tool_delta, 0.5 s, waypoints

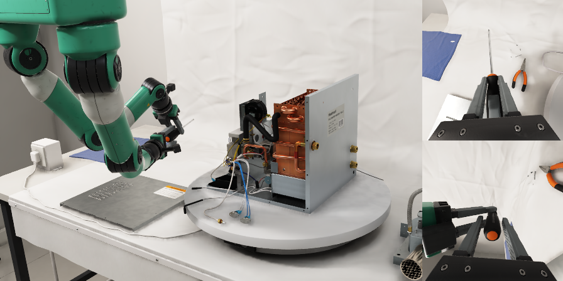R -168 505 1677, 33 -1 94, 0 100 1, 44. L -155 501 1716, 21 77 61, 94 0 -33, 24. Base. Camera 689, -2 30 95, 100 6 0

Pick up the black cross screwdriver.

R500501502500500500460 L500500500500500500476 B500500500
